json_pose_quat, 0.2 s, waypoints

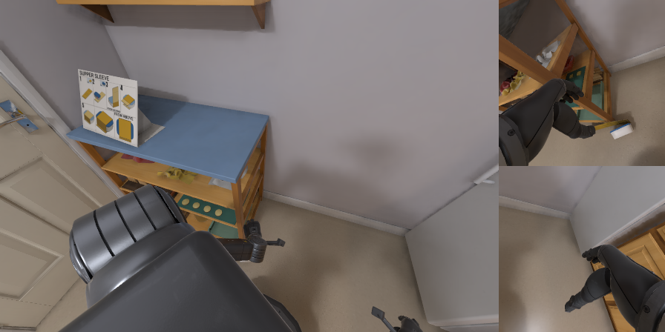R 412 -250 583, 0 0 -100, 97 -26 0, 96, tips 15 -12 123, 21 106 124, 4 106 125, -13 107 122, -28 104 102. L 319 318 547, 8 11 -99, -60 -79 -14, 68, tips 15 -6 125, 21 -88 125, 4 -89 125, -13 -89 122, -28 -91 109. Base. Head 47 45. Camera 56 59 1412, 47 52 -72, 73 -68 -2
{"right": {"position": [0.412, -0.250, 0.583], "rotation": [0.001, 0.794, 0.609, 0.001], "gripper": 0.096, "thumb": [0.015, -0.012, 0.123], "index": [0.021, 0.106, 0.124], "middle": [0.004, 0.106, 0.125], "ring": [-0.013, 0.107, 0.122], "little": [-0.028, 0.104, 0.102]}, "left": {"position": [0.319, 0.318, 0.547], "rotation": [0.067, -0.946, 0.317, -0.022], "gripper": 0.068, "thumb": [0.015, -0.006, 0.125], "index": [0.021, -0.088, 0.125], "middle": [0.004, -0.089, 0.125], "ring": [-0.013, -0.089, 0.122], "little": [-0.028, -0.091, 0.109]}, "base": [0.000, 0.000, 0.000], "head": [0.820, 0.784]}

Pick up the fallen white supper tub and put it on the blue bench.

{"right": {"position": [0.413, -0.250, 0.582]}, "left": {"thumb": [0.015, -0.005, 0.125], "little": [-0.028, -0.091, 0.108]}, "head": [0.817, 0.784]}
